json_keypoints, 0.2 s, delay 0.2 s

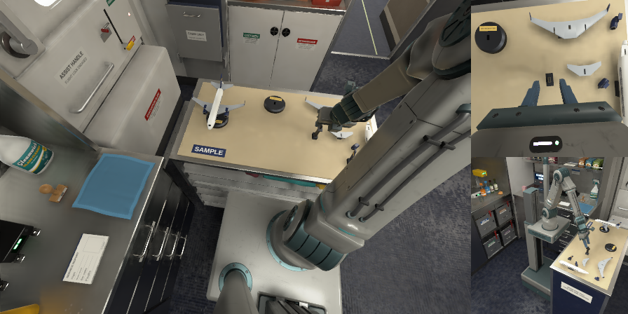R 478 -87 112, 40 1 -91, 1 -100 0, 40. Base. Camera -14 162 689, 45 9 -89, 19 -98 0
{"arm": {"points": [429.4, -87.9, 221.6, 477.5, -57.0, 111.9, 478.4, -117.3, 111.8]}, "base": [0.0, 0.0, 0.000]}

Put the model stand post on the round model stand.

{"arm": {"points": [438.8, -87.6, 198.3, 487.0, -56.7, 88.6, 487.9, -117.0, 88.6]}}
